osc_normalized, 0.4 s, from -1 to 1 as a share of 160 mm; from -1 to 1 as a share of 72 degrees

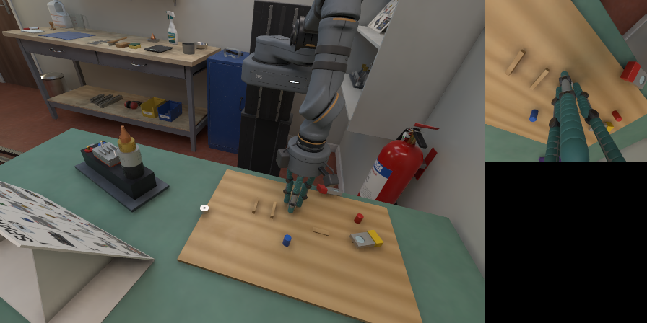R 522 181 30, 0 1 -100, -100 9 0, 27. Base. Camera 1008 124 507, -78 -16 -60, -26 96 8

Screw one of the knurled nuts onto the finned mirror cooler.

[0.000, 0.000, 0.000, 0.000, 0.000, 0.000, 0.77, 0.000, 0.000, 0.000]
